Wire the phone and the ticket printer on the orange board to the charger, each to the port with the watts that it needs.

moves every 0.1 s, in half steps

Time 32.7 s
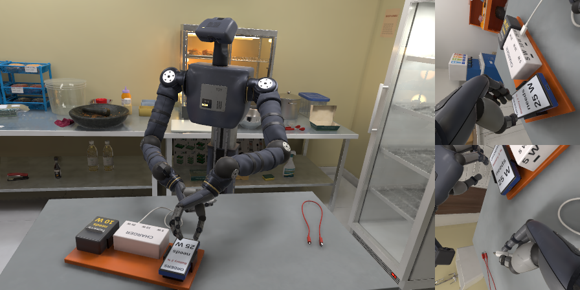C521 R502645480598495483493574433000t514533625i517552626m506545563r490543556l478541551e432634582 L488641430501582443600500502028t515475624i521432626m504432625r488431622l472429609e565606514

R478520471531534485500
R479518472532534483500
R479518472532534483500
R482518472532534483500
R483518474529534483500 L500502500
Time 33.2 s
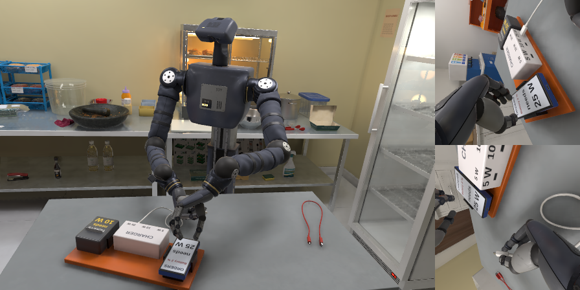C521 R496650471586490451489592462000t514533625i517552626m506545563r490543556l478541551e437635583 L488641430501582443600500502028t515475624i521432626m504432625r488431622l472429609e565606514

R485516475529534483500e512498492 L500514500
R488514475532534483500t501512497i501488496e509494487 L500526500
R486514476531532485500t501511497i501489496 L500532500
R489516479528530485500 L499532501
R491514478524526486500i502489496e519492482 L500530503
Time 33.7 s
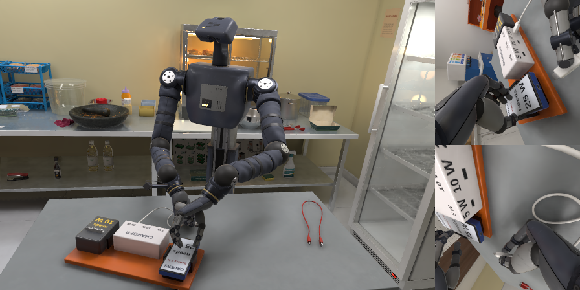C521 R492654464567496425496599491001t514532625i517550625m506545563r490543556l478541551e443635580 L488648430501582443600500502028t515475624i521432626m504432625r488431622l472429609e564608515

R491514475521522489500t502514497i502489496e502484474 L500524500
R486516468514516494500e490478466 L500520500
R486516465507508496500e487474464 L500520500
R488512469e489476468 L500518500
R491508478t502518495i502487495e492482476 L503520500
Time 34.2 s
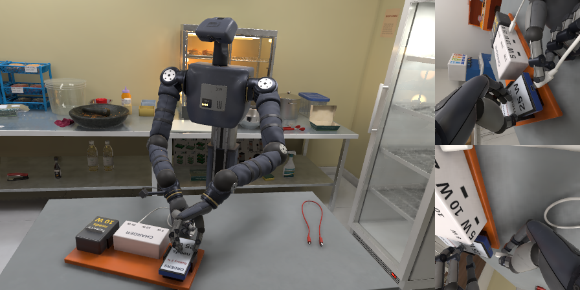C521 R488658456559499419501600499001t513531626i517549625m506545563r490543556l478541551e441629572 L487651430500582442600501502027t515475624i520434625m504432625r488431622l472429609e563610516

R497506486t503516496i502489496e494490486
R498504493t503516496 Li501497501
L504520498501498496500i501496501
Rt503518495i502487495
Rt503520494i502485494 Li502495501
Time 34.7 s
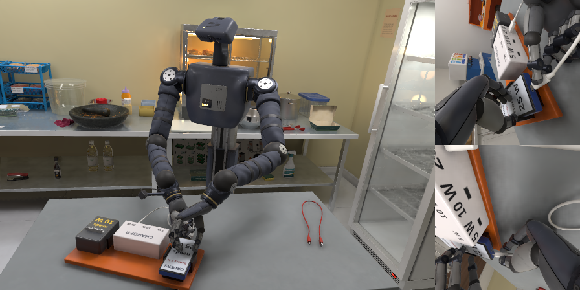C521 R488658455559499419500600499000t513532626i521549625m506545563r490543556l478541551e441628570 L487651431501581442600501503027t515475624i520434625m504432625r488431622l472429609e563610516

Rt502515496i499489496 L504520498503500497500
Li502494501
R498504496
R498506493t504518495i503486495
Rt504520494i503484493 Li502494502
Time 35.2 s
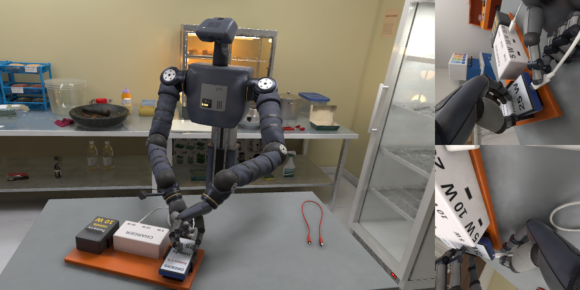C521 R488659454559500419500600500000t512533625i522549625m506545563r490543556l478541551e441627570 L488651430500581442600501502027t515475624i521433625m504432625r488431622l472429609e563610516

Rt504521493i500483492
R500504497500500500500t506522493i499482492 Li502494502
Rt507524492i503479490
Ri504478490 Li502493502
hold
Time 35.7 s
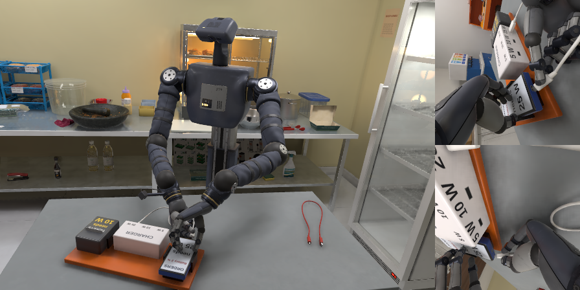C521 R488659454559500419500600500000t509534625i517550625m506545563r490543556l478541551e441627570 L488651430500581442600501502027t515475624i521433625m504432625r488431622l472429609e563610516

Rt507521493i503482492 Li503492502
Rt507518495i503485494
hold
Rt507519494i503484493
Li502491501
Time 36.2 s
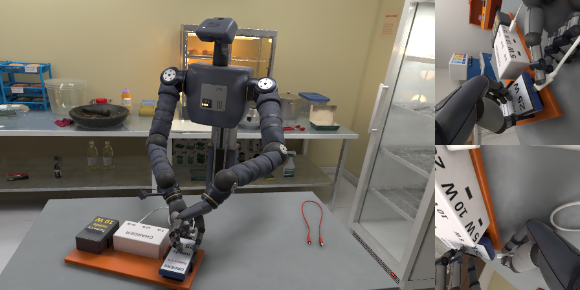C521 R488659454559500419500600500000t509533625i517550625m506545563r490543556l478541551e441627570 L488651430500581442600502502027t515475624i521433625m504432625r488431622l472429609e563610516

hold
hold
Rt507518495i503485494 Li502491502
hold
hold
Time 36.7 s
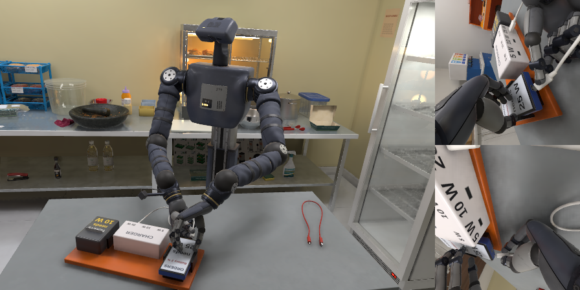C521 R488659454559500419500600500000t510533625i517550625m506545563r490543556l478541551e441627570 L488651430500581442600501502027t515475624i521432625m504432625r488431622l472429609e563610516

hold
Rt506517495 Li502491502
R498504496500502497500
R498504496504504490500e496498499
R500506497509506481500e488494495 Li502490502
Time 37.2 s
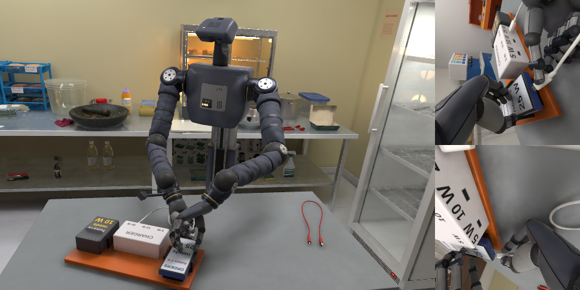C521 R488659454557500418504600503000t510533625i517550625m506545563r490543556l478541551e440627569 L488651430500581442600501502027t515475624i521432625m504432625r488431622l472429609e563610516

R498506496512508476500
R497506497513510474500
R498506496513510474500
R498506496512508476500e497498497
R500506497510508477500e488494495
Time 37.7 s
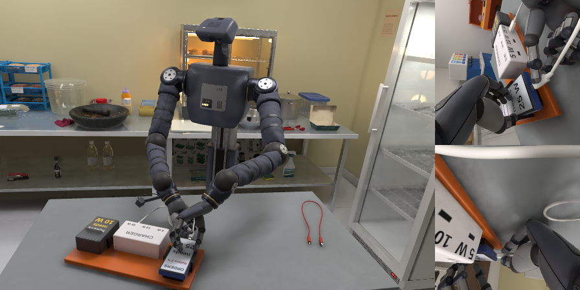C521 R488659454550498414527595513000t510533625i517550625m506545563r490543556l478541551e440626568 L488651430500581442600501502027t515475624i521432626m504432625r488431622l472429609e563610516

R498508496509508481500
R497508497505504488500
hold
Li502489501
hold
hold
hold
Li502490502
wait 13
Li503490502
hold
hold
hold
hold
hold
hold
hold
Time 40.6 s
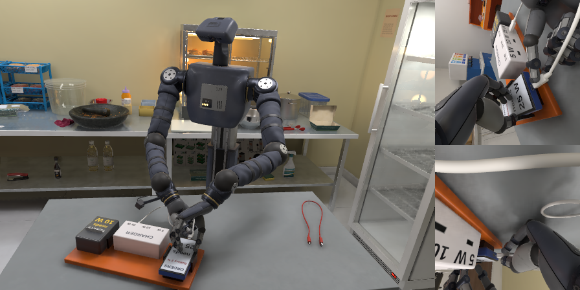C521 R487659454548498413533593516000t510533625i517550625m506545563r490543556l478541551e439625568 L488651430500581442600501502027t515475624i521432626m504432625r488431622l472429609e563610516

hold
Li502490502
hold
Li502489502
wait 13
Li502489501
hold
hold
hold
hold
hold
hold
hold
hold
hold
R500508497507502493500
R500508497512502487500 Li502490502
R500506497508500488500
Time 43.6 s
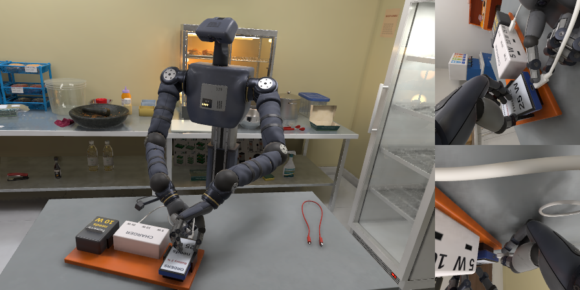C521 R488659454548501412538590522000t510533625i517550625m506545563r490543556l478541551e440625567 L488651430500581442600501502028t515475624i521432625m504432625r488431622l472429609e563610516

R498504496503500494500
hold
hold
R498502496t506512497i502491496
R498500496t506511498i501492497m500500501r500500501l500500501
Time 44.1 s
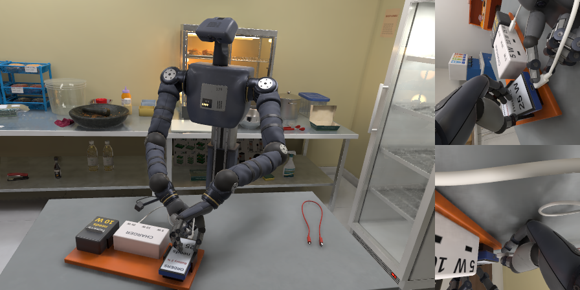C521 R488659454548501412539589522000t511533625i518551625m506545563r490543556l478541551e440624567 L488651430500581442600501502028t515475624i521432625m504432625r488431622l472429609e563610516

Rm500500502r500499502l501500502
R497500494m500499503r500499502l501499502
R497502492r500499502
R498502490e491492492
R498502493
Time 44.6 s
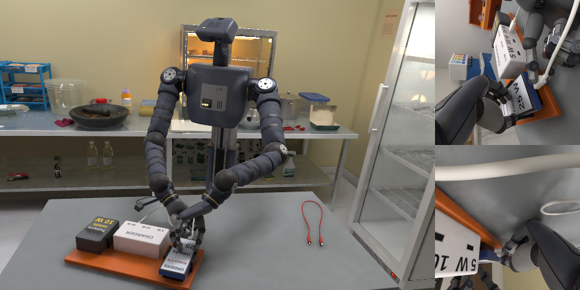C521 R487659453548501412539589522000t512533626i517552626m506544566r490542559l479540553e439624566 L488651430500581442600501502028t515475624i521432625m504432625r488431622l472429609e563610516

Rt504512497i502489496l500500501 Li503489502
Rt504513496i502488495r500500499l500501500
Rt504514496i502486495m500501499r500501498l500501499
Rt504515496i503486495m500501498
Rt504514496l500500499
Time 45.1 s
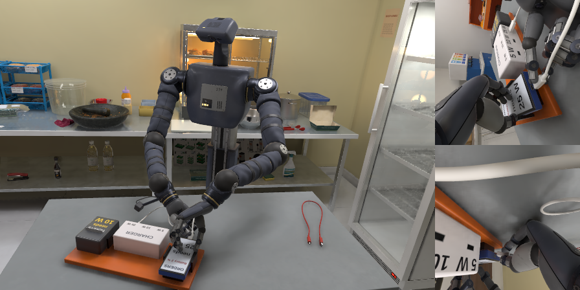C521 R488659453548501412539589522000t512533625i518551626m506545565r490543557l478541552e439624566 L488651430500581442600501503028t515475624i521432625m504432625r488431622l472429609e563610516

R498502496497500506500t504516495i502485494m500500498r500501499l500500499
R497502497492502512500t504517495i500485494
R499502499489502517500
R500502500489502520500t505514497i502489496 Li502489502
R500502500492502514500t505511497i502492497m500500501r500499500
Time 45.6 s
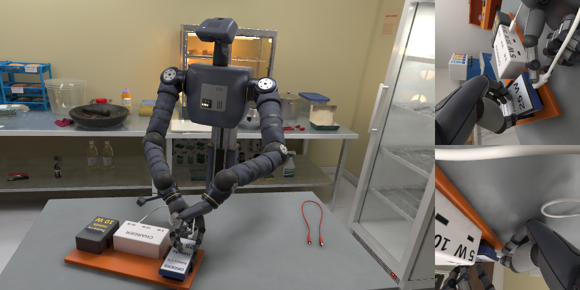C521 R488658453547500412527595514000t511533625i517550625m506545563r490543557l478541551e437625567 L488651430500581442600501502027t515475624i521432626m504432625r488431622l472429609e563610516

Rm500500502r500499501l501500501
Rm500500503r500499502l501499502
Rt504513497i500493497
hold
hold
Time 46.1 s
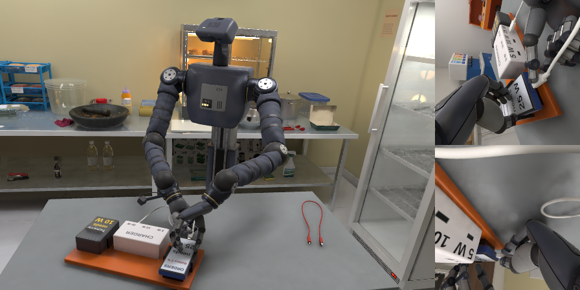C521 R488658454547500411526596513001t511531626i517548625m506545566r490542559l479540553e437625568 L488651430500581442600501502027t515475624i521432626m504432625r488431622l472429609e563610516

hold
hold
hold
R497504497
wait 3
R498504496501500496500t505516497i502491497
R501502496504500493500t505516496m500500499
R501502496503500494500r499500499l500501499
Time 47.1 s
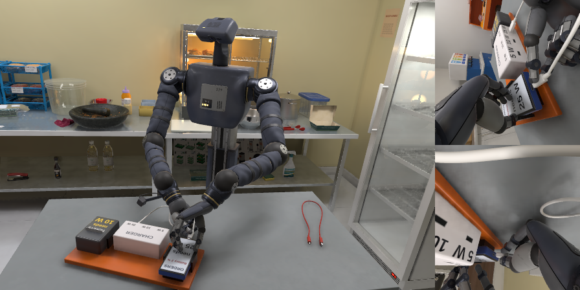C521 R488658454547499411529595514000t511532626i518549625m506545566r490542559l479540553e437625568 L488651430500581442600501502027t515475624i521432626m504432625r488431622l472429609e563610516

Rm500500498 Li502488501
hold
hold
R498504496505496494500
R498506496509494487500
Rt504515496i500489496r500501499l500500499 Li502489502
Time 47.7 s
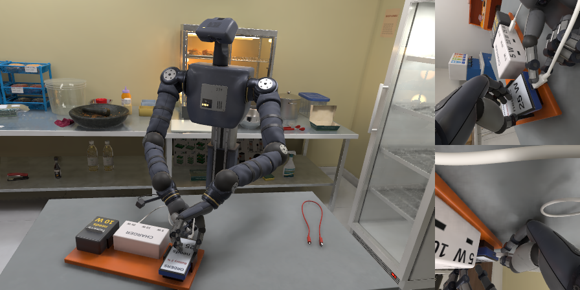C521 R488659453548500412533593518000t511532625i518550625m506545564r490542558l478541552e438624567 L488651430500581442600501502028t515475624i521431625m504432625r488431622l472429609e563610516

R497504497501498496500
hold
hold
hold
R498504496497504509500 Li502489502
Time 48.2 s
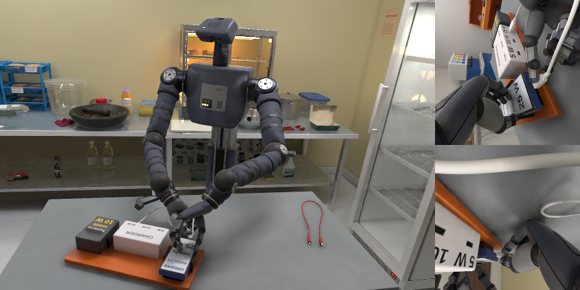C521 R488659454549499413535592519000t511532625i517550625m506545564r490543557l478541551e438624567 L488651430500581442600501502028t515475624i521432625m504432625r488431622l472429609e563610516

R498502496493508513500
R498502496496506507500
hold
hold
hold
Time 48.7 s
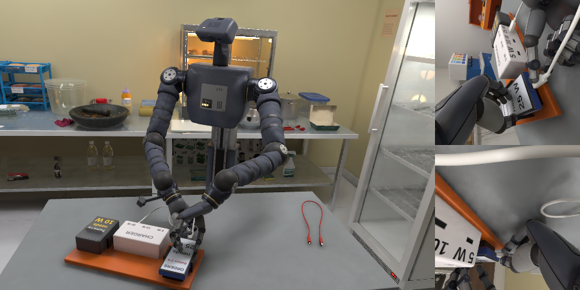C521 R487659453546500411530594515000t511532625i517550625m506545564r490543557l478541551e438625568 L488651430500581442600501502028t515475624i521432625m504432625r488431622l472429609e563610516

hold
R500502494
R498504493
R497504492 Li503489502
hold
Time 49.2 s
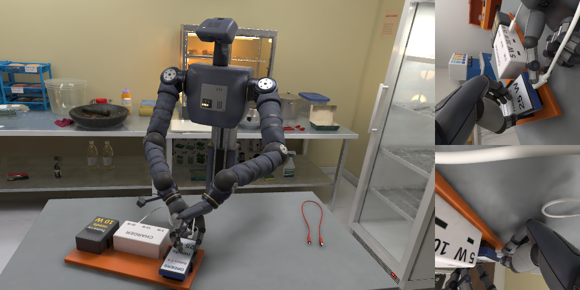C521 R487659453546500411530594515000t510533625i517550625m506545564r490543557l478541551e438625567 L488651430500581442600501502028t515475624i521432626m504432625r488431622l472429609e563610516

R498502493i502488495
Rt505517495i502486494m500500499r500500499
Rt506519495i503485494
Rt506521493i503482492
R497504492503502494500t506523493i504480491
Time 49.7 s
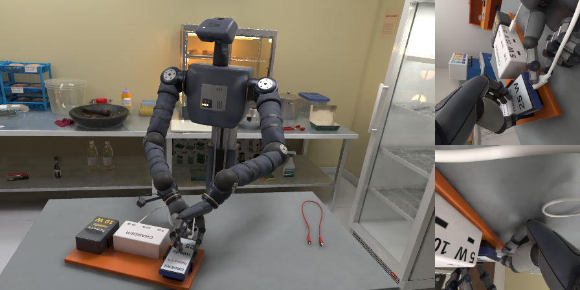C521 R487659453546500411530594515000t510534625i517550625m506545563r490543556l478541551e438625567 L488651430500581442600501503028t515475624i521432626m504432625r488431622l472429609e563610516

R497504489505500488500t506523492i504479490 Li502490501
R498502490505500491500
hold
hold
hold
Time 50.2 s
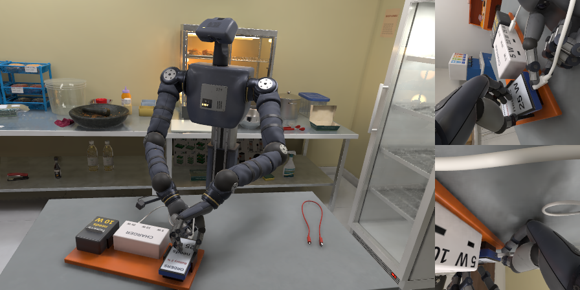C521 R487659452546500411535592518000t509534625i517550625m506545563r490543556l478541551e439624566 L488651430500581442600501503028t515475624i521432625m504432625r488431622l472429609e563610516

R495500487506500497500t509526491i505476488 Li502490502
R495498485510500495500t509527490i505475487
R495496485507500498500t509527490
Rt510527490i505474487
hold
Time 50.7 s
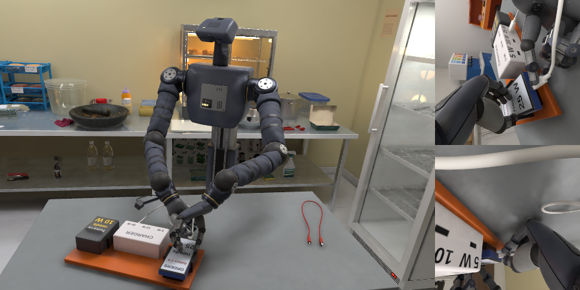C521 R487659452546504411536591523000t507536624i517550625m506545563r490543556l478541551e439623565 L488651430500581442600501503028t515475624i521432625m504432625r488431622l472429609e563610516

hold
R499494480508502497500e496476477
R499492477515502495500e494464465 L499524499i503490502
R496492477511500497500e498470473
R499494480504500498500
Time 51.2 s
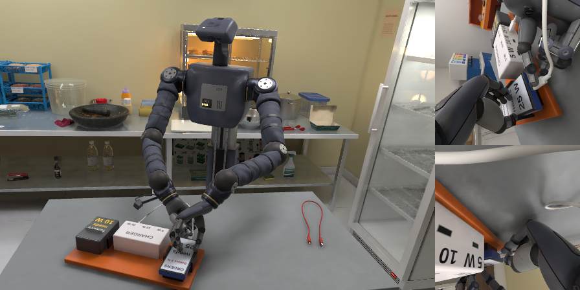C521 R487659451546510412538588530000t504538623i517550625m506545563r490543556l478541551e437619561 L488651430500581441600501503027t515475624i521432625m504432625r488431622l472429609e563610516

hold
hold
hold
hold
hold
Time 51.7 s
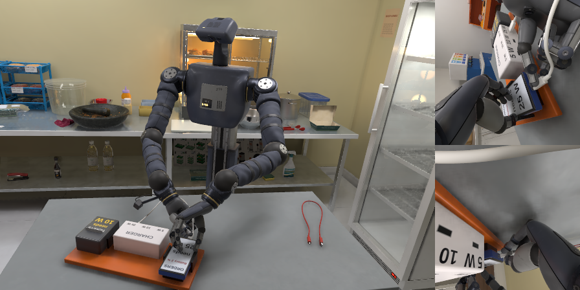C521 R487659451546510412538587530000t504538623i517550625m506545563r490543556l478541551e437618561 L488651430500581441600501503027t515475624i521432626m504432625r488431622l472429609e563610516

hold
hold
hold
R501498482497500489500e504494496
R501500482494502478500e503498497
R499498483494502483500 Li503489501
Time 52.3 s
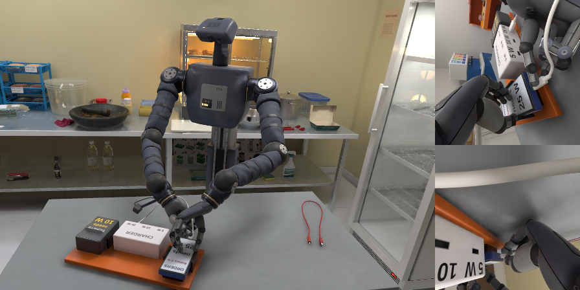C521 R487659451546504411546584528000t503538623i517549625m506545563r490543556l478541551e437619561 L488651430500581441600501503027t515475624i521432625m504432625r488431622l472429609e563610516

hold
hold
L500524500
R502494483501500499500
R501492479511500497500
R499490475521500495500e507456460
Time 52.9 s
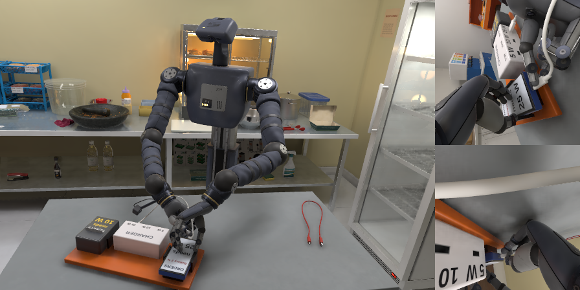C521 R487659451547506412548582531000t503539622i517549625m506545563r490543556l478541551e437618560 L488651430501581441600501503028t515475624i521432625m504432625r488431622l472429609e563610516

R499490475517502497500e506460464
Li502489502
hold
Li502490502
R502494480499500499500 Li503490502
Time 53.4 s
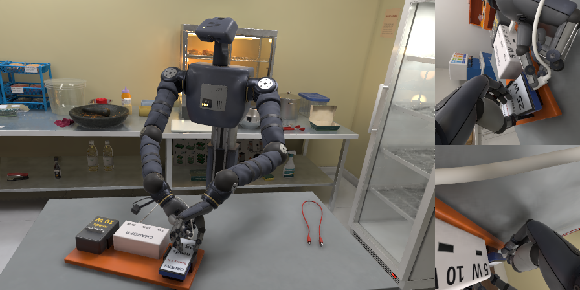C521 R486659450547513413549579538000t501542622i518549625m506545563r490543556l478541551e437614557 L488651431500581441600501503028t515475624i521431625m504432625r488431622l472429609e563610516

hold
R501494479500502500500 Li503490502
R499492472501502499500
R497490470501502499500 Li503490502
Li503491502
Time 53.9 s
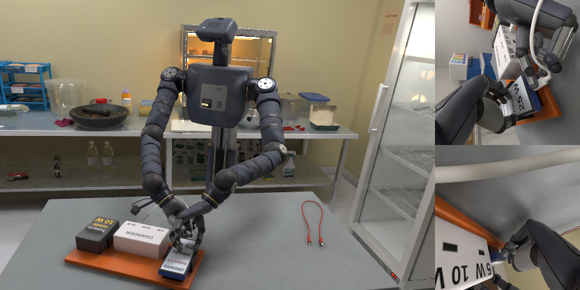C521 R486659449547514413550578539000t500543621i518549625m506545563r490543556l478541551e439613556 L488651431500581441600502503029t515475624i521429626m504432625r488431622l472429609e563610516

hold
Li503495501
hold
R499490483500500500500 Li503497500
hold
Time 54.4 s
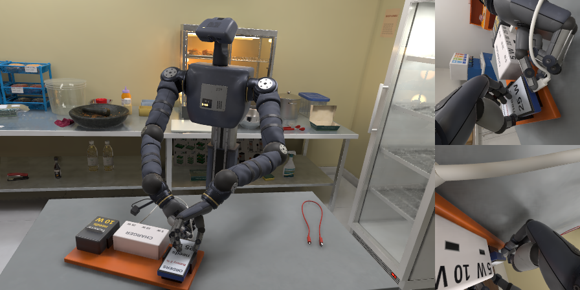C521 R486659448547514413550577540000t500543621i518549625m506545563r490543556l478541551e439612555 L488651430500581441600502503030t515475624i521428627m504432625r488431622l472429609e563610516

Li503498500
Li503499500
Li503500500
R499490480e502484489 L504526501
R501488476e505478483 L504530501i503501500
R498486473e511478483 L504534501i503501500
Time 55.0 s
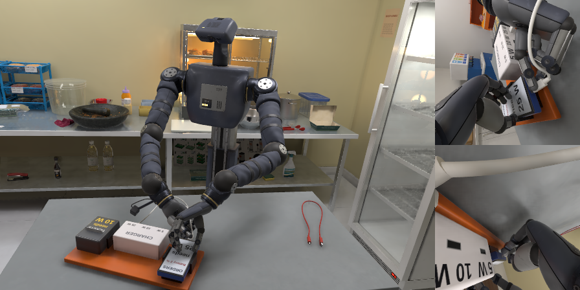C521 R486659448547515413549577540000t500544620i518549625m506545563r490543556l478541551e439610554 L487651430500581441600502503029t515475624i521429626m504432625r488431622l472429609e562610516

Re511482485 Li503502500
hold
Rt517516495
Li503502501
hold
Li503503500
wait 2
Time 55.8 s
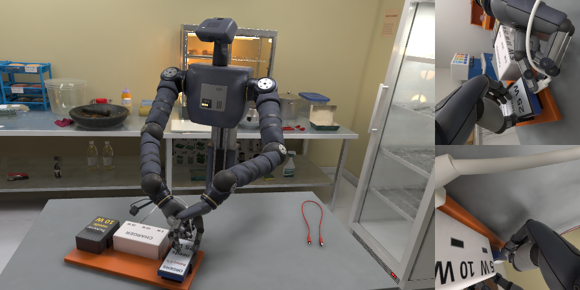C521 R486658448547515413549577540000t499546620i518550625m506545563r490543557l478541551e439610553 L487651430499581441600503503028t515475624i521431625m504432625r488431622l472429609e562610516

R502484474 L509536503i503503500
R502482472 L509538503
L509540503i503503500
Li503503500
Li503503500
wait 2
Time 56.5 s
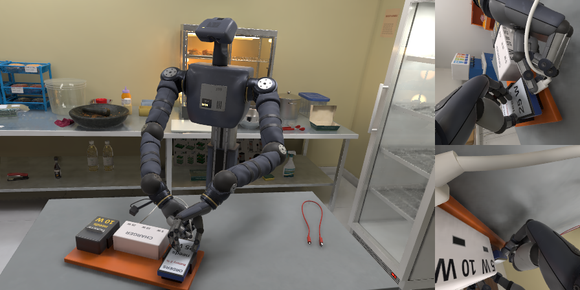C521 R486658447547515413549577541000t499546619i518550625m506545563r490543557l478541551e440609553 L487651430499580440600503503028t515475624i521432625m504432625r488431622l472429609e562611516

R506480473e504480487 Li503503500
R509476473e502478486
hold
hold
hold
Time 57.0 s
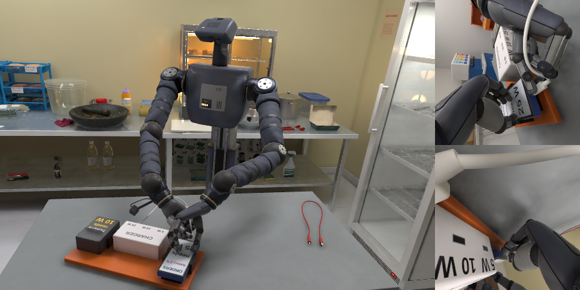C521 R486658447547516413549577541000t499547619i518551626m506545563r490543557l478541551e439608552 L486651430499580441600503503026t515475624i521434625m504432625r488431622l472429609e562611516

Li504499501
hold
Li504498501
hold
Li503497501
hold
Li503497502
R508478474 Li503497502
R507476471 Li503496502
R509474470 L510540501
R509474470 Li504495501
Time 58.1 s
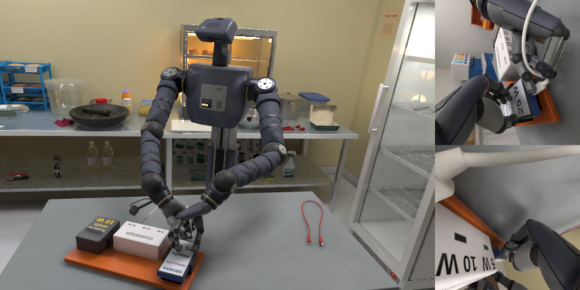C521 R486658446547516413549577541000t500547619i518552626m506545563r490543557l478541551e440607552 L487651430499580440600503503027t515475624i521434626m504432625r488431622l472429609e562611516

hold
Li504495501
hold
R508476477t517513496i504474487 Li504495501
R505482480t516511497i503475488 L507536504i504494502
R504486481t516510498i503477489e500486494 L507534504
Rt516509499i503478490
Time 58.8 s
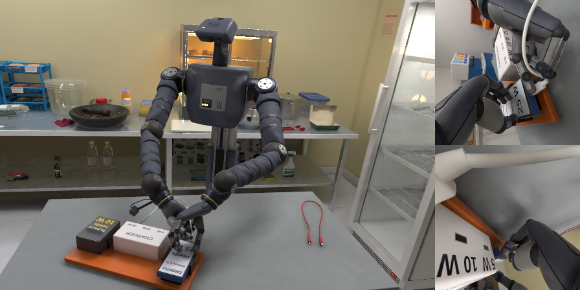C521 R486658446547515413549577540000t500547620i518552626m506545563r490543557l478541551e440606551 L487651430499580441600503503027t515475624i521432626m504432625r488431622l472429609e562610516

Rt516508499
hold
Ri503480491
R502486483t516507499i502481492 Li504494501
R501490484t516504500i502483493
R498496487t515503501i501485494
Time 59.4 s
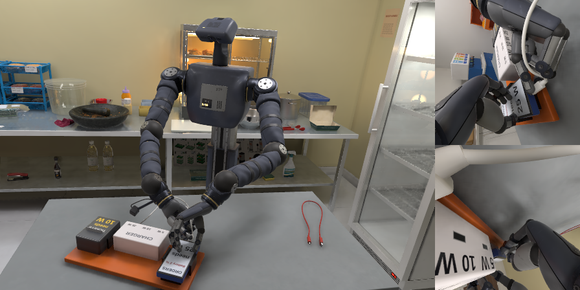C521 R486657446547515413549577540000t503545621i522552626m506545563r490543556l478541551e439606551 L487651430500580441600503503028t515475624i521431626m504432625r488431622l472429609e562610516

Rt513502501i498486494
Rt512502501i497487495
hold
Ri502487495m500500501r500500501 Li504495501
Rt512505500i502488496l501500501
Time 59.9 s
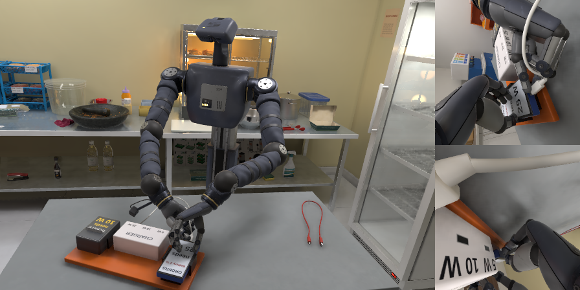C521 R486658446547515413549577540000t504540623i517552626m506545564r490543556l478541551e439607551 L487651430499581441600503503028t515475624i521432625m504432625r488431622l472429609e562610516

hold
R500496489492498506500m500500501e493492496
R500498489484494515500r500499501l500500501e484492499
R498500490481492521500m500500501e483494501
R498500493481492523500r500500501e486498503
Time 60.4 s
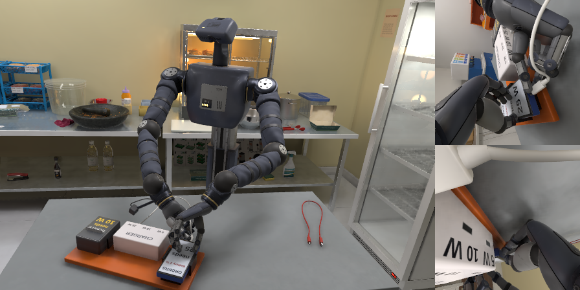C521 R486658446550511414538587533000t504539623i517552626m506545565r490542557l478541553e436606552 L487651430499581441600503503028t515475624i521432625m504432625r488431622l472429609e562610516

R498502493482492522500m500500501r500500501 Li504495502
R498502493484492518500
R498502493489496512500
R498502493496498504500
hold
